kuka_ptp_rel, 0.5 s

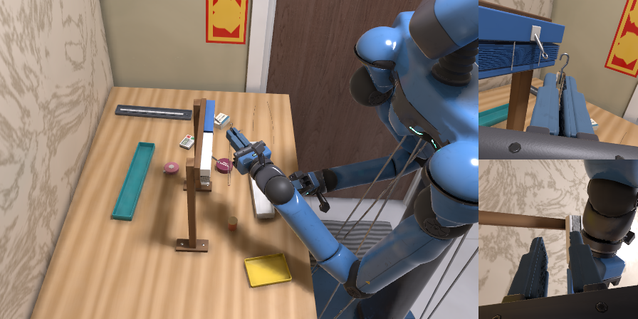R joints 0 -49 126 139 -45 -71, 315 -114 164, 81 46 36, -49 20 85, 26. L joints -42 8 120 37 -37 153, 448 -226 294, 45 -89 12, -89 -45 3, 8. Torso joints 591. Camera 603 723 1138, -13 -70 -70, -99 14 5

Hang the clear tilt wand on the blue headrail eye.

R: PTP_REL {A1 0.41, A2 0.04, A3 -0.04, A4 -0.37, A5 -0.25, A6 0.44}
L: PTP_REL {A1 -0.87, A2 1.39, A3 -0.84, A4 -2.46, A5 -1.58, A6 0.46}
L: GRIP(5.0)
